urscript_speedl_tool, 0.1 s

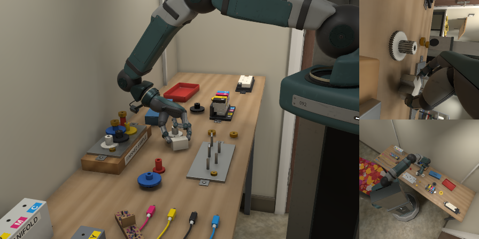R -17 468 943, 20 69 -70, 96 0 28, 28, tips 15 17 124, 15 74 125, 6 44 64. Base. Camera 499, -1 40 92, 100 3 0

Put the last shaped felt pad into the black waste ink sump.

speedl(in_tool([-0.105, 0.011, -0.116, 0.07, -0.02, -0.08]), a=5)
rq_move(221)
set_thumb([0.000, 0.000, 0.000])
set_index([0.000, 0.000, 0.000])
set_middle([0.000, 0.000, 0.000])
set_base([0.000, 0.000, 0.00])
